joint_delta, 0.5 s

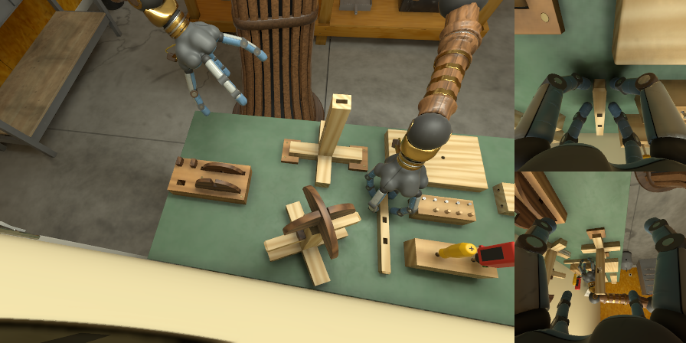R joints 75 80 -111 141 68 -50 -47, 477 -136 266, 20 54 -82, -47 79 40, 195, tips 0 -110 179, 110 0 178, 0 110 179, -110 0 178. L joints 55 48 -87 84 -138 72 154, 760 306 26, 27 -5 -96, -55 82 -19, 55, tips 0 38 179, 37 0 178, 0 -37 178, -37 0 179. Torso joints 468. Base. Camera 990 -24 802, -41 -7 -91, 1 100 -8

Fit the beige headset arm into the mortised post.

Ri500500500m500500499r500500500 L500500500500500500500484t500490500i493500500m500507500r507500500 B500500500
